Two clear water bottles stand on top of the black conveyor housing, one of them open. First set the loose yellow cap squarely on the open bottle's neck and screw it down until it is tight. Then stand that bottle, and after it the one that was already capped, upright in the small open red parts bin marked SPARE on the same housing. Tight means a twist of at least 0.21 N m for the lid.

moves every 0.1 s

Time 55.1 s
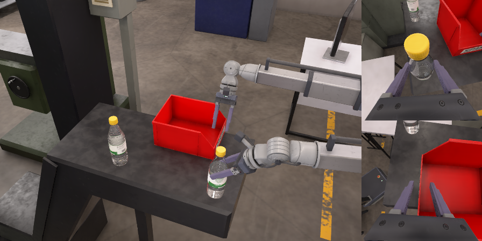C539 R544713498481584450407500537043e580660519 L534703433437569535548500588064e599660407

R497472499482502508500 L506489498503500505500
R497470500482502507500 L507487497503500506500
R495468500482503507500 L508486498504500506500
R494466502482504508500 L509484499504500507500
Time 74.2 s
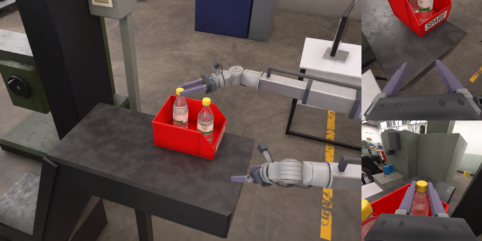C539 R502681519405514473473500596030e585672524 L558716440462571560584500553076e607672399

hold
hold
hold
hold
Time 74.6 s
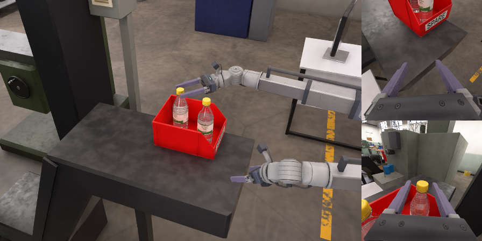C539 R502682519405514473473500596057e584672524 L558717440462571560584500553076e607672399

hold
R504498500
R509497501500500501500
R519496504
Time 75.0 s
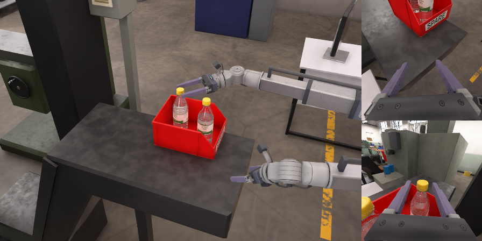C539 R503682519405514473473500596057e586672524 L558717440462571560584500553076e607672399

R530496507
R540499510
R547502512501500498500
R551508514501500496500
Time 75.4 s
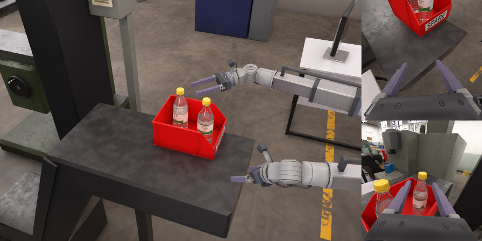C539 R518682523405515473473500596057e599672527 L558717440462571560585500553076e607672399

R552513514502500494500
R549516512502500492500
R542518510503500491500
R532517508503500492500
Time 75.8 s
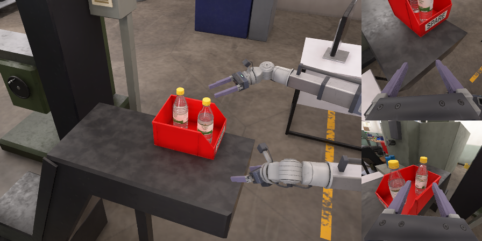C539 R539689529407526474473500596057e616672530 L558717440462571560584500553076e607672399

R522513505502500493500
R513508503
hold
hold
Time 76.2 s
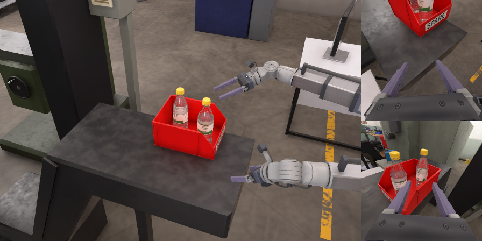C539 R543692530408531474473500596057e621672531 L558717440462571560584500553076e607672399

R501499499
R501499499
R501499499500500500500
hold
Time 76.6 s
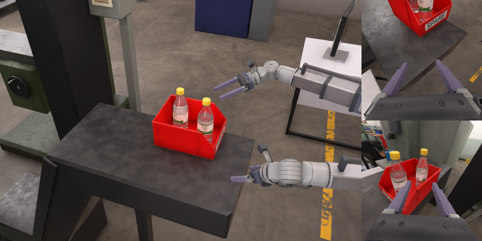C539 R544692530409531474473500596057e621672531 L558717440462571560585500553076e607672399

hold
hold
hold
hold
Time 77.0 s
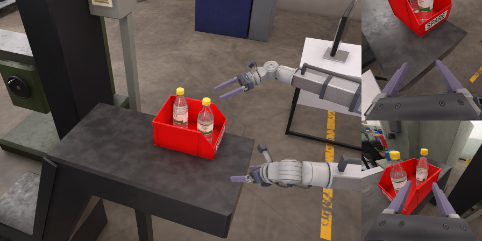C539 R543692530409531474473500596057e621672531 L558717440462571560585500553076e607672399

done
